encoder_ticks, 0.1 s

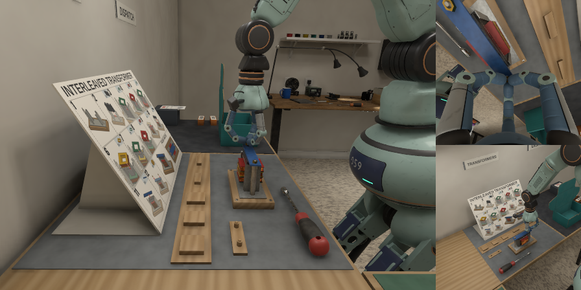R joints -2 23 117 -1 32 71, 409 18 103, -1 0 -100, 38 -92 0, 4, tips 0 -12 132, 8 4 133, -8 5 132. Torso joints 264. Base. Camera 575 658 311, -13 -94 -31, -99 13 3
2020,2305,3381,2039,2414,2853,4,0,-12,132,8,4,133,-8,5,132,264,0,0,2048

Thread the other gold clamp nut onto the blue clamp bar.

2020,2306,3382,2042,2412,3152,1,0,1,122,-11,-6,115,10,-5,116,264,0,0,2048
